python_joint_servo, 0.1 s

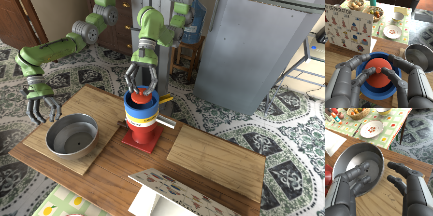R joints 13 9 58 34 57 -84 82, 717 -210 160, 58 40 -71, 36 -91 -21, 40, tips 19 -28 147, 18 28 146, -18 28 147, -18 -28 146. L joints -9 -27 92 67 25 -108 135, 594 162 324, 69 6 -72, 9 -100 0, 40, tips 18 28 147, 18 -28 147, -18 -14 147, -18 13 147. Torso joints 728. Base. Camera 1056 337 807, -64 -12 -76, -25 97 5
right.servo_j([0.224, 0.160, 1.020, 0.585, 0.999, -1.465, 1.435])
right.gripper.move(0.040)
right.move_thumb(0.019, -0.028, 0.147)
right.move_index(0.018, 0.028, 0.146)
right.move_middle(-0.018, 0.028, 0.147)
right.move_ring(-0.018, -0.028, 0.146)
left.servo_j([-0.150, -0.469, 1.605, 1.177, 0.439, -1.889, 2.349])
left.gripper.move(0.040)
left.move_thumb(0.018, 0.028, 0.147)
left.move_index(0.018, -0.028, 0.147)
left.move_middle(-0.018, -0.014, 0.147)
left.move_ring(-0.018, 0.013, 0.147)
torso.move(0.728)
base.move(0.000, 0.000, 0.000)

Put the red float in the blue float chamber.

right.servo_j([0.224, 0.160, 1.023, 0.583, 0.999, -1.466, 1.436])
right.move_middle(-0.018, 0.028, 0.146)
left.servo_j([-0.151, -0.500, 1.558, 1.208, 0.405, -1.821, 2.325])
left.move_index(0.018, -0.027, 0.147)
left.move_middle(-0.018, -0.001, 0.142)
left.move_ring(-0.018, 0.001, 0.143)
